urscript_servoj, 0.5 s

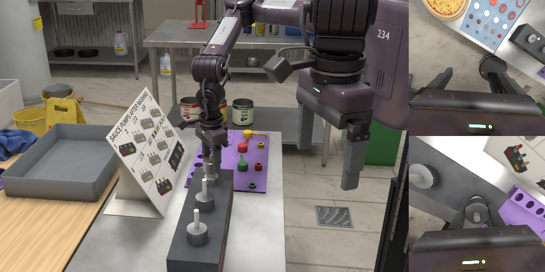R joints 94 52 -116 106 -68 -4 -47, 437 -247 970, 0 0 -100, 17 -98 0, 50. L joints -18 140 27 99 -81 46 123, 456 344 1297, 0 0 -100, 0 -100 0, 110. Torso joints 858. Base. Camera 774 817 1601, -26 -86 -44, -96 29 -2
servoj([1.6448, 0.9115, -2.0240, 1.8570, -1.1814, -0.0686, -0.8219]) # right
rq_move(139) # right
servoj([-0.3191, 2.4359, 0.4747, 1.7224, -1.4145, 0.7960, 2.1433]) # left
rq_move(0) # left
set_torso([0.858])
set_base([0.000, 0.000, 0.0000])

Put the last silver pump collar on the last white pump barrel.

servoj([1.5576, 0.8962, -2.0113, 1.8115, -1.1313, -0.1205, -0.6611]) # right
rq_move(158) # right
servoj([-0.3204, 2.4372, 0.4746, 1.7205, -1.4143, 0.7967, 2.1424]) # left
set_base([0.000, 0.000, -0.0001])
